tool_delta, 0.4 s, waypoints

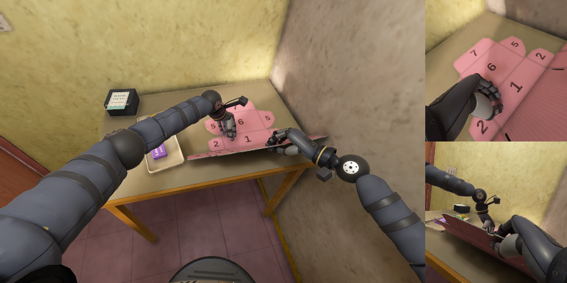R 190 508 373, -61 74 28, -29 -55 78, 0, tips 16 42 123, 20 54 125, 4 53 125, -12 52 121, -27 50 109. L 82 617 506, 27 88 -38, -23 -33 -92, 12, tips 15 -33 124, 21 -61 125, 4 -60 125, -13 -61 121, -28 -63 110. Base. Head 3 52. Camera 1443, 0 79 61, 100 0 0

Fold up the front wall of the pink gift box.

R497518501509501506501t504531483i499481491m501492496r500497499l500502500 L499498501499501500499t500500500i500500500m501499500r498484504 B500500500
